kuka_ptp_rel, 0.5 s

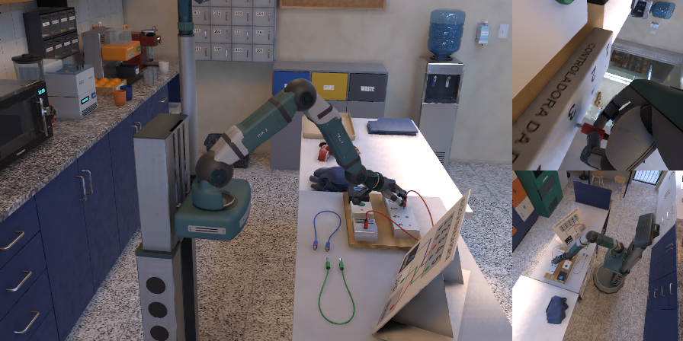R joints -27 46 103 -33 -70, 682 287 81, 82 -22 -53, 25 97 -1, 1, tips 19 34 107, 19 56 108, 6 45 62. Torso joints 656. Base. Camera 380 -1381 855, -13 92 -38, 99 14 1

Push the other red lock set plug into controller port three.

PTP_REL {A1 -0.07, A2 0.61, A3 -0.16, A4 -0.44, A5 0.02}
GRIP(0.0)
SET_thumb({thumb_x 0.4, thumb_y 3.9, thumb_z -2.0})
SET_index({index_x 1.1, index_y -3.9, index_z -3.0})
